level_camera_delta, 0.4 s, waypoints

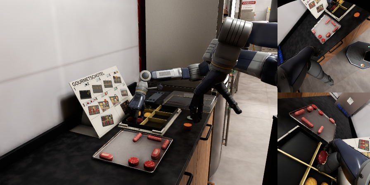R -13 520 1107, 0 100 -1, -44 -1 -90, 38, tips 14 10 125, 15 84 126, 6 44 70, -10 41 61, -22 40 56. L 225 277 622, 32 93 -20, 79 -37 -48, 96, tips 15 12 123, 21 -106 124, 4 -106 125, -13 -107 122, -28 -104 102. Base. Camera 549, -1 31 95, 100 3 0

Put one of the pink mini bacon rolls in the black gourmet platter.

R502472494500501501501t500499500i500499500m500500503r500500502l500500502 L500500500501499500500 B500500500
